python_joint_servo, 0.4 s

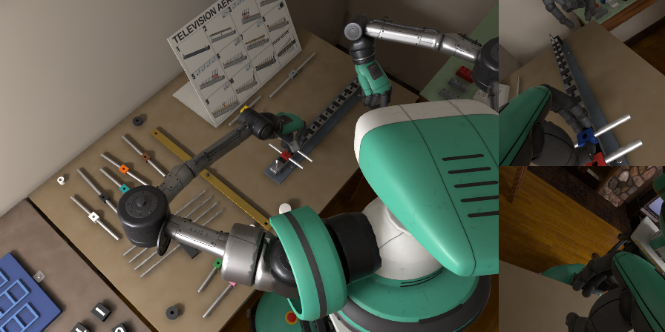R joints 114 34 -108 82 122 -114 -148, 464 -193 916, -3 0 -100, -96 -27 3, 28, tips 15 25 124, 24 68 125, 6 68 125, -10 40 66, -22 39 60. L joints 99 57 -98 122 91 -42 3, 429 48 867, -11 -12 -99, -48 87 -5, 18, tips 15 -31 124, 24 -64 125, 7 -64 125, -10 -42 56, -22 -42 51. Torso joints 193. Base. Camera -100 360 1835, 46 -16 -87, -33 -95 0
right.servo_j([1.986, 0.595, -1.892, 1.432, 2.138, -1.986, -2.576])
right.gripper.move(0.028)
right.move_thumb(0.015, 0.025, 0.124)
right.move_index(0.024, 0.068, 0.125)
right.move_middle(0.006, 0.068, 0.125)
right.move_ring(-0.010, 0.040, 0.066)
right.move_little(-0.022, 0.039, 0.060)
left.servo_j([1.731, 0.999, -1.706, 2.121, 1.591, -0.738, 0.053])
left.gripper.move(0.018)
left.move_thumb(0.015, -0.031, 0.124)
left.move_index(0.024, -0.064, 0.125)
left.move_middle(0.007, -0.064, 0.125)
left.move_ring(-0.010, -0.042, 0.056)
left.move_little(-0.022, -0.042, 0.051)
torso.move(0.193)
base.move(0.000, 0.000, 0.000)

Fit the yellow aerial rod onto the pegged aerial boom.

right.move_ring(-0.010, 0.041, 0.066)
right.move_little(-0.021, 0.039, 0.059)
left.servo_j([1.762, 1.004, -1.662, 2.115, 1.652, -0.789, 0.038])
left.gripper.move(0.023)
left.move_thumb(0.015, -0.027, 0.124)
left.move_index(0.024, -0.065, 0.125)
left.move_middle(0.007, -0.066, 0.125)
left.move_ring(-0.010, -0.041, 0.059)
left.move_little(-0.022, -0.041, 0.053)
base.move(0.000, 0.000, 0.001)
